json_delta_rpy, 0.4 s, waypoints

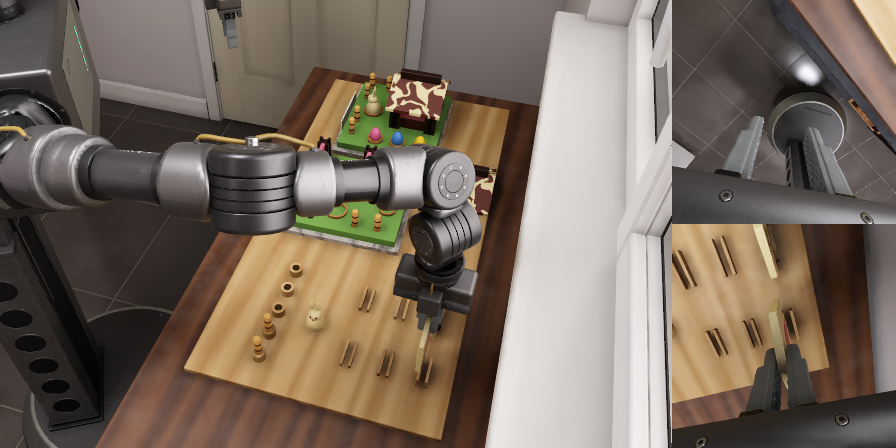R 615 -489 146, 0 0 -100, 85 -53 0, 8. L 409 289 210, 0 0 -100, 7 -100 0, 40. Camera 339 -1046 1006, 16 67 -73, 97 -22 0

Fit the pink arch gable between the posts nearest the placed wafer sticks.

{"right": {"position": {"x": -15.0, "y": 142.9, "z": 68.1}, "rotation": {"roll": 0.3, "pitch": -0.2, "yaw": -29.0}, "grip": 0.08}, "left": {"position": {"x": 0.1, "y": 0.5, "z": -0.2}}}
